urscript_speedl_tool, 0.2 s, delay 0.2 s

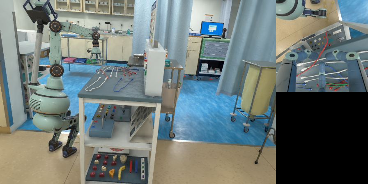R -364 419 1944, 6 98 -17, 82 5 57, 21, tips 0 -19 133, 16 9 132, -16 9 132. Base. Camera 1336, 2 33 94, 100 -7 0

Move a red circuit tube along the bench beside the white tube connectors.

speedl(in_tool([-0.035, 0.018, 0.088, 0.01, -0.04, -0.04]), a=5)
rq_move(218)
set_thumb([0.000, 0.000, 0.000])
set_index([0.000, 0.000, 0.000])
set_middle([0.000, 0.000, 0.000])
set_base([0.000, 0.000, 0.00])
